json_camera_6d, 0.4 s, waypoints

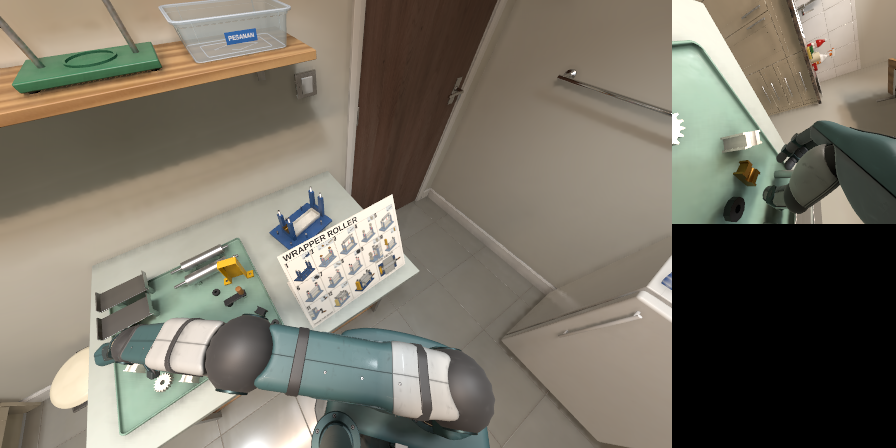R -588 349 650, -24 21 95, -92 25 -29, 36, tips 15 22 124, 21 72 126, 4 72 125. Base. Camera 803, 0 -60 -80
{"arm": {"position": [-0.588, 0.349, 0.650], "rotation": [0.297, 0.945, -0.137, -0.923, 0.248, -0.293], "gripper": 0.036, "thumb": [0.015, 0.022, 0.124], "index": [0.021, 0.072, 0.126], "middle": [0.004, 0.072, 0.125]}, "base": [0.000, 0.000, 0.000]}

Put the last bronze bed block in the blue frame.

{"arm": {"position": [-0.588, 0.383, 0.689], "rotation": [0.313, 0.946, -0.090, -0.906, 0.269, -0.327], "gripper": 0.036, "thumb": [0.015, 0.022, 0.124], "index": [0.021, 0.072, 0.126], "middle": [0.004, 0.072, 0.125]}, "base": [0.000, 0.000, 0.000]}
